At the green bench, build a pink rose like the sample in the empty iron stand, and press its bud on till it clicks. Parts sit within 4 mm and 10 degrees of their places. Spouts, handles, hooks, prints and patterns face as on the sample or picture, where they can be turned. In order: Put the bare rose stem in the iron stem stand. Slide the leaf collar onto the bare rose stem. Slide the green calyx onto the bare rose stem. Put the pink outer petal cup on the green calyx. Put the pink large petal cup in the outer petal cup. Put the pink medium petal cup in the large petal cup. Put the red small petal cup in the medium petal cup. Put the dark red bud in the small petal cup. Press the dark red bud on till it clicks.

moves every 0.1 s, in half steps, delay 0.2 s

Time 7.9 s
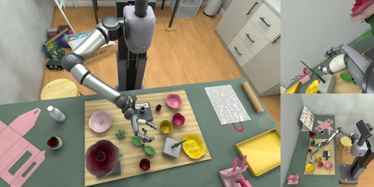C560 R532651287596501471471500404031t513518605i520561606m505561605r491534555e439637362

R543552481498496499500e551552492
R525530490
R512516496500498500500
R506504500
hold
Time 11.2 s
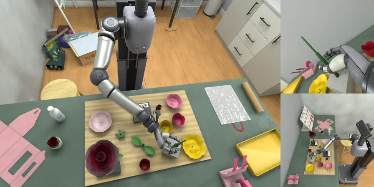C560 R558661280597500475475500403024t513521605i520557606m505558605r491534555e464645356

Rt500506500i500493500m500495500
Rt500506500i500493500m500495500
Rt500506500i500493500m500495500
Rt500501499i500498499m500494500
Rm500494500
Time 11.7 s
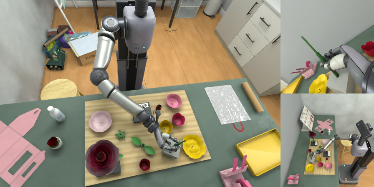C560 R558661280597500475475500403007t513529605i520548607m505550606r491534555e464645356

Rt500508498i499494498m500499499
Rt501514497i499492498m500499498r500500499
Rt501517495i498491498m500497497r500500497
Rt501516495i498490497m500495497
hold
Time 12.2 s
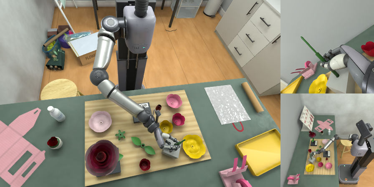C560 R558661280597500475475500403004t513530605i521546606m505548605r491534555e464645356

Rr500500498
Rr500500498
hold
Ri496490496r500500498
hold
hold
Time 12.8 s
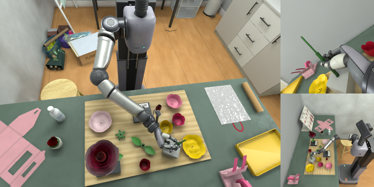C560 R558661280597500475475500403004t513530605i521546607m506547605r491534551e464645356

R501486503r500501498
R501470503
R501446503
R496430505
R472430514t502515495r500501499
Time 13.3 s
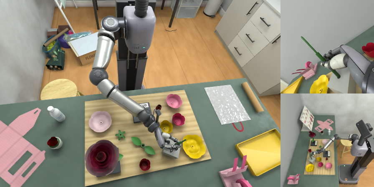C560 R558657280597500475475500403004t513531605i520546606m506547605r491535548e463642355

R445436525
R414444536
R396450549
R395460565
R402468582
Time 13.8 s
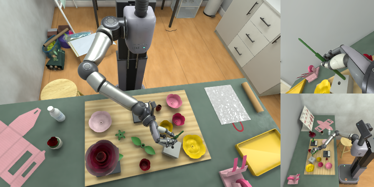C560 R545644285597501475475500403003t512531605i520546606m506548605r491536547e448631357

R417480600e394490567
R433490614
R448498624
R460506628
R468508622
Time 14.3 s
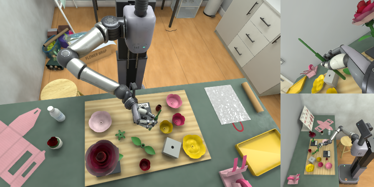C560 R527640306597501475475500403003t512531605i520546606m506548605r491536547e426628371

R475510610
R482512583t504516495i498491497m499495498
R489510557
R494508530
R499504515
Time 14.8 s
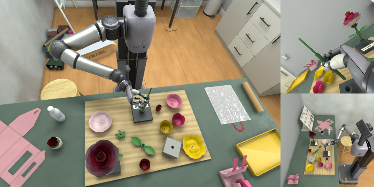C560 R521642327597500475475500403003t513531605i521546607m505548605r491536547e416629382

hold
hold
R502500501
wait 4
R504500499
hold
hold
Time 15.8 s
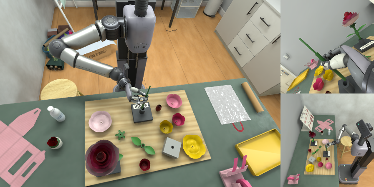C560 R521643329597500475475500403003t513531605i521546607m505548605r491536547e416629383

hold
hold
R502502501503500499500
R502506501504500495500
R502510501507500492500
R502512501507500492500
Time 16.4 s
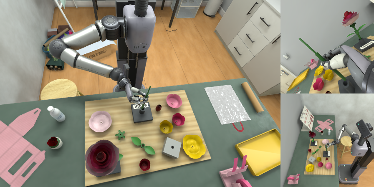C560 R521644329597500475475501403003t513531605i521546607m505548605r491536547e416629382

R504514501506500494500
R504514501
R504514501503500499500
R502512501
R502514501
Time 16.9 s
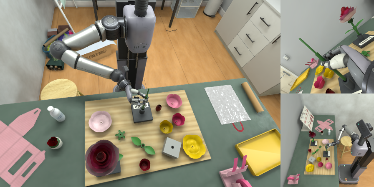C560 R521647328597497475476506403003t513531605i521546607m505548605r491536547e416631382

R502514501
R502514501
R502514501
R502514501
R501514503
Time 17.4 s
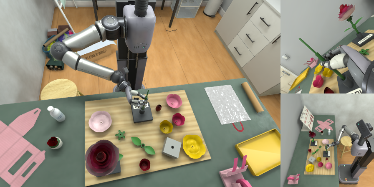C560 R521649328597496475476506403003t513531605i521546607m505548605r491536547e417632381

R501514503
R501514503
R502512501
R502512501
R502512501
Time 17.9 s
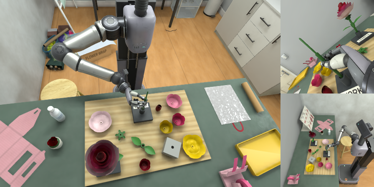C560 R521653329597496475476506403003t513531605i521546607m505548605r491536547e417633381

R504514501
R504514501
R502514501
R502510501t503515495i497489496
hold
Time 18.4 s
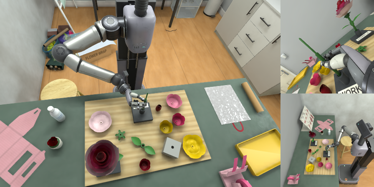C560 R521656329597496475476506403003t513531605i521546607m505548605r491536547e418634381

hold
hold
Rt503511496i498492497m500496498
Rt501504499i500497499m500499500
Rt500499500i500501500m500501500
Rt500498500i500502500m500502500
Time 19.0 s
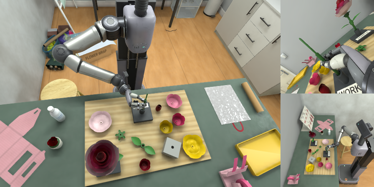C560 R521657328597496475476506403004t513531605i520546607m505548605r491536547e418635380

Rt500497500i500503500m500503500
Rt500496500i500504500m500504500
Rt500493499i499510499m500508500r500499504
Rt500495499i499507499m500505500
Rt500497499m500502500r500499505
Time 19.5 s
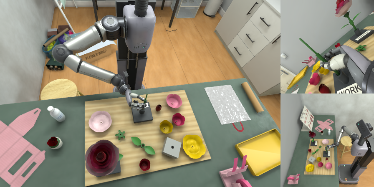C560 R521657328597496475476506403013t512526606i521551607m505552605r491536547e418635380

Ri500501500r500499505
R499500502t500497500i500503500m500503500
R490498505t500495500i500505500m500506500
R476496509t500495500r500500501
R454492511
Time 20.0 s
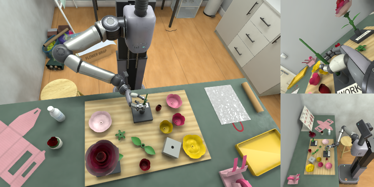C560 R521657328597496475476506403022t512522604i520557606m505556605r492534554e418635381

R439488511
R443488495502500511500
R460490475505500523500
R485492450507500534500
R503492436510500539500t500498500i500502500m500501500e510480478
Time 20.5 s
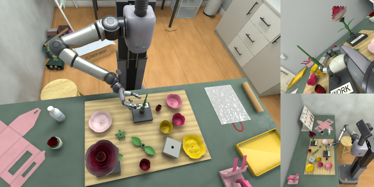C560 R510655329597500475475506403032t512517604i520561606m505562605r492534555e411630391

R514494431509500541500e518478462
R515496433508500543500m500501500
R516500436510500544500
R517504438510500546500
R517512440511500546500
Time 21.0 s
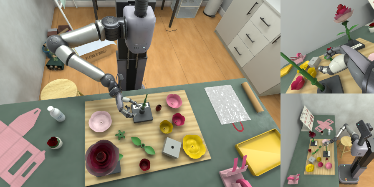C560 R510655316593529476474505404035t512516604i520563606m505563605r492534555e415624384

R515518439511500546500
R515526439510500546500
R515532438510502546500e570446444
R516538436510502546500
R516544436510502546500
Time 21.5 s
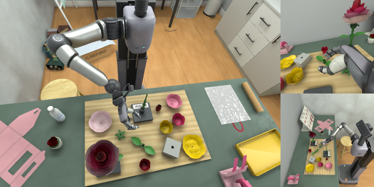C560 R513660302577560480473503404035t512515604i520563606m505563605r492534555e427611371

R515550438510500544500
R516550442508500543500
R515542452507500536500
R512532466505500527500
R507518481503502516500
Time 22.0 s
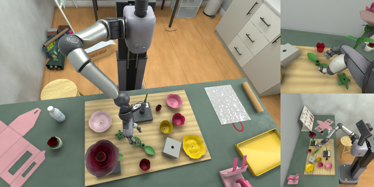C560 R515671288554583485472501404035t512515604i520563606m505563605r492534555e447604361

hold
R502500501501500504500
hold
R501498503500500500500
hold
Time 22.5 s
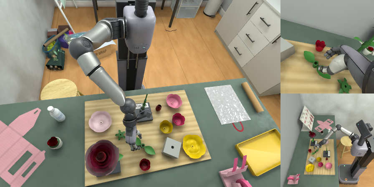C560 R516675285545588487471500404035t512515604i520563606m505563605r492534555e452603359

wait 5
R501498504
hold
hold
hold
R508506501
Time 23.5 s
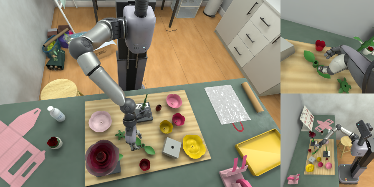C560 R516675285545588487471500404035t512515604i520563606m505563605r492534555e452603359

R513516498
R520530496499500502500
R523538495
R525538496
R520534496
